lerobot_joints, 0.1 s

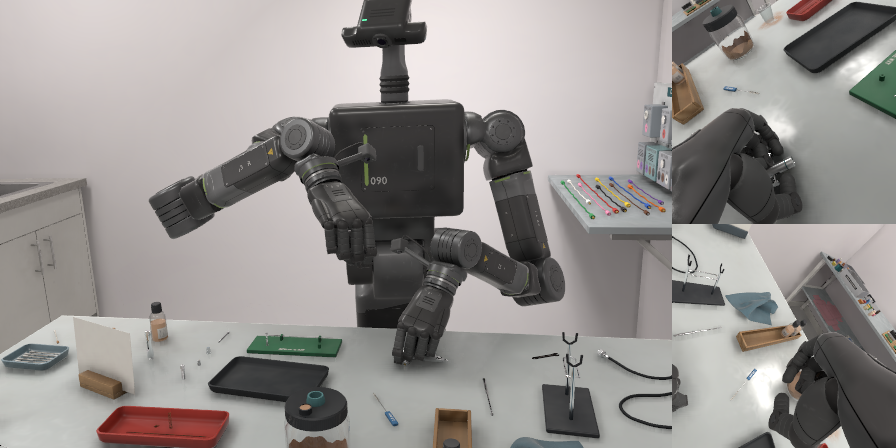R joints 70 39 -57 116 58 -82 37, 468 -90 203, 5 3 -100, 86 50 6, 4, tips 17 33 107, 18 61 108, 6 44 74, -10 40 66, -21 39 59. L joints 16 14 -39 119 20 -81 27, 364 -9 -4, -10 -22 -97, -90 43 0, 12, tips 17 -28 106, 17 -67 108, 6 -43 74, -10 -40 66, -21 -40 59. Torso joints 369. Base. Camera 1378 -68 502, -97 -5 -24, -4 100 -4
{"right_j1.pos": 69.6, "right_j2.pos": 38.8, "right_j3.pos": -56.6, "right_j4.pos": 115.5, "right_j5.pos": 58.1, "right_j6.pos": -82.2, "right_j7.pos": 36.5, "right_grip.pos": 5, "right_thumb_x.pos": 17.4, "right_thumb_y.pos": 32.8, "right_thumb_z.pos": 106.7, "right_index_x.pos": 18.3, "right_index_y.pos": 61.0, "right_index_z.pos": 107.8, "right_middle_x.pos": 6.2, "right_middle_y.pos": 43.6, "right_middle_z.pos": 73.8, "right_ring_x.pos": -9.8, "right_ring_y.pos": 39.9, "right_ring_z.pos": 65.8, "right_little_x.pos": -21.1, "right_little_y.pos": 38.7, "right_little_z.pos": 59.2, "left_j1.pos": 15.7, "left_j2.pos": 14.0, "left_j3.pos": -39.0, "left_j4.pos": 118.9, "left_j5.pos": 20.1, "left_j6.pos": -81.3, "left_j7.pos": 27.4, "left_grip.pos": 13, "left_thumb_x.pos": 17.4, "left_thumb_y.pos": -27.6, "left_thumb_z.pos": 106.3, "left_index_x.pos": 17.2, "left_index_y.pos": -66.7, "left_index_z.pos": 108.2, "left_middle_x.pos": 6.4, "left_middle_y.pos": -43.4, "left_middle_z.pos": 73.8, "left_ring_x.pos": -9.5, "left_ring_y.pos": -40.0, "left_ring_z.pos": 65.6, "left_little_x.pos": -21.2, "left_little_y.pos": -39.5, "left_little_z.pos": 59.3, "t1.pos": 369.4, "forward.pos": 0.0, "left.pos": 0.0, "turn_left.pos": 0.0}

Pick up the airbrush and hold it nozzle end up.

{"right_j1.pos": 69.6, "right_j2.pos": 38.8, "right_j3.pos": -56.6, "right_j4.pos": 115.5, "right_j5.pos": 58.1, "right_j6.pos": -82.2, "right_j7.pos": 36.5, "right_grip.pos": 4, "right_thumb_x.pos": 17.4, "right_thumb_y.pos": 32.9, "right_thumb_z.pos": 106.7, "right_index_x.pos": 18.3, "right_index_y.pos": 60.9, "right_index_z.pos": 107.7, "right_middle_x.pos": 6.2, "right_middle_y.pos": 43.7, "right_middle_z.pos": 73.7, "right_ring_x.pos": -9.8, "right_ring_y.pos": 39.9, "right_ring_z.pos": 65.9, "right_little_x.pos": -21.8, "right_little_y.pos": 39.3, "right_little_z.pos": 59.3, "left_j1.pos": 15.6, "left_j2.pos": 14.0, "left_j3.pos": -38.9, "left_j4.pos": 118.8, "left_j5.pos": 20.1, "left_j6.pos": -81.2, "left_j7.pos": 27.4, "left_grip.pos": 14, "left_thumb_x.pos": 17.3, "left_thumb_y.pos": -27.6, "left_thumb_z.pos": 106.3, "left_index_x.pos": 17.0, "left_index_y.pos": -66.7, "left_index_z.pos": 108.2, "left_middle_x.pos": 6.5, "left_middle_y.pos": -43.5, "left_middle_z.pos": 73.2, "left_ring_x.pos": -9.5, "left_ring_y.pos": -40.1, "left_ring_z.pos": 64.9, "left_little_x.pos": -21.0, "left_little_y.pos": -39.5, "left_little_z.pos": 59.4, "t1.pos": 369.3, "forward.pos": 0.0, "left.pos": 0.0, "turn_left.pos": 0.0}
